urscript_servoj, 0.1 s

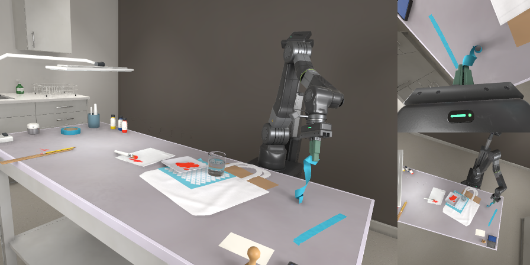R joints -45 21 91 -6 48 -91, 476 298 170, 30 18 -94, -59 -73 -33, 2. Torso joints 453. Camera 1458 490 450, -79 -57 -23, -59 80 7
servoj([-0.7848, 0.3700, 1.5806, -0.1099, 0.8431, -1.5956])
rq_move(251)
set_torso([0.453])

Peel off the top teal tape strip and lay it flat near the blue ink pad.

servoj([-0.8104, 0.3531, 1.6514, -0.1768, 0.7270, -1.3715])
rq_move(255)
